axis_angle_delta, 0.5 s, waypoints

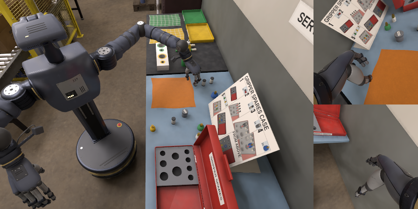R 514 -250 238, 0 0 -100, 100 0 0, 96, tips 15 -12 123, 21 106 124, 4 106 125, -13 107 122, -28 104 102. L 363 624 102, 0 -1 -100, -98 -19 0, 36, tips 15 -21 125, 24 -73 125, 6 -72 125, -10 -40 66, -21 -39 59. Base. Camera 897 -18 880, -52 35 -78, 60 80 -4

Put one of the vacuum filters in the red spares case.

right position: 0.0 0.0 0.1
left position: -1.8 6.8 -1.7; rotation: 0.41 -0.04 0.91 1.2; gripper: 3.6; thumb: 0.0 0.1 0.0; index: 0.0 0.0 0.0; middle: 0.0 0.0 0.0; ring: 0.0 0.0 0.0; little: 0.0 0.0 0.0
base: 0.0 0.0 0.0
